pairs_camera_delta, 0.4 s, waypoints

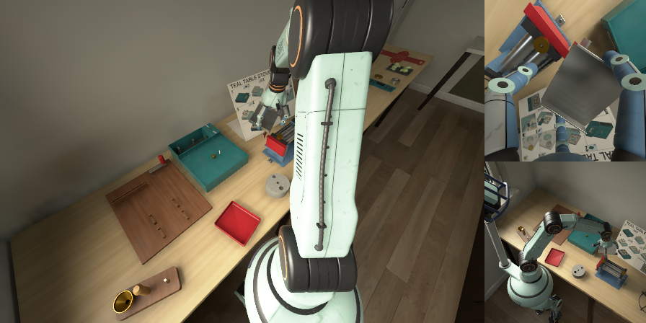R 122 -185 774, -1 52 86, -90 -37 21, 113, tips 0 -54 151, 65 26 148, -65 26 148. Base. Camera 700, 0 -63 -78

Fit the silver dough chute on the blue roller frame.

position x=+70 y=-35 z=+26 rotation rx=-3.3 ry=+5.7 rz=+14.5 grip=-15 thumb thumb_x=+0 thumb_y=+0 thumb_z=+0 index index_x=-30 index_y=-6 index_z=+2 middle middle_x=+29 middle_y=-6 middle_z=+3 | base forward=+0 left=+0 turn_left=+0.0
